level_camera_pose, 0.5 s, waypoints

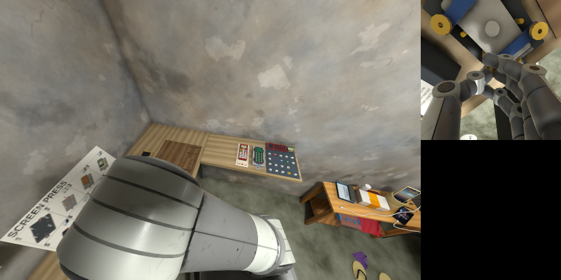R -249 752 186, 6 100 4, 85 -7 52, 1, tips 0 -10 175, 30 -4 172, 0 15 179, -30 -6 172. Base. Camera 831, 0 74 67, 100 0 0
R438688297506600504585493552001t500500500i500500500m500500500r500500500 B500500500

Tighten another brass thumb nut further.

R438689297507600503592492538000t500520489m500484494r500499500
